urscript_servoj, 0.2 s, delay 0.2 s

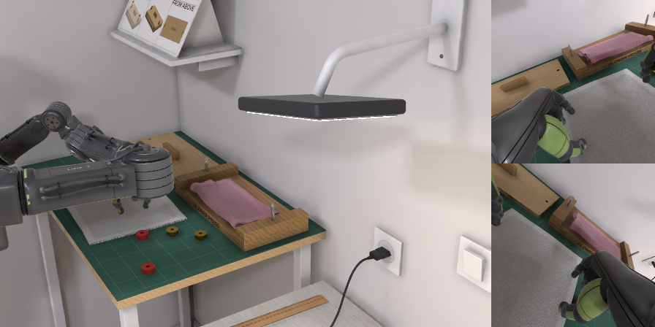R joints 89 14 -95 115 52 -95 105, 421 27 57, -1 0 -100, 100 -6 -1, 31, tips 15 15 124, 15 78 125, 6 44 74, -10 40 66, -21 40 59. L joints 17 46 -10 127 54 -82 42, 431 209 52, -3 -38 -93, -100 5 1, 31, tips 15 -15 124, 15 -78 125, 6 -43 74, -10 -41 66, -21 -39 59. Torso joints 407. Base. Camera -64 -1379 805, 46 79 -40, 86 -51 -3
servoj([1.5574, 0.2357, -1.6641, 1.9994, 0.9052, -1.6506, 1.8303]) # right
rq_move(174) # right
set_thumb([0.015, 0.015, 0.124]) # right
set_index([0.015, 0.078, 0.125]) # right
set_middle([0.006, 0.044, 0.074]) # right
set_ring([-0.010, 0.040, 0.066]) # right
set_little([-0.021, 0.040, 0.059]) # right
servoj([0.3025, 0.7988, -0.1664, 2.2215, 0.9366, -1.4265, 0.7347]) # left
rq_move(173) # left
set_thumb([0.015, -0.015, 0.124]) # left
set_index([0.015, -0.078, 0.125]) # left
set_middle([0.006, -0.043, 0.074]) # left
set_ring([-0.010, -0.041, 0.066]) # left
set_little([-0.021, -0.039, 0.059]) # left
set_torso([0.407])
set_base([0.000, 0.000, 0.0000])

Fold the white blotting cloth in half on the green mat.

servoj([1.5394, 0.2370, -1.6795, 1.9965, 0.8816, -1.6407, 1.8350]) # right
set_thumb([0.015, 0.015, 0.125]) # right
servoj([0.2805, 0.7932, -0.1716, 2.2154, 0.9186, -1.4045, 0.7254]) # left
rq_move(174) # left
set_middle([0.006, -0.044, 0.074]) # left
set_little([-0.021, -0.040, 0.058]) # left
set_base([0.000, 0.000, -0.0004])
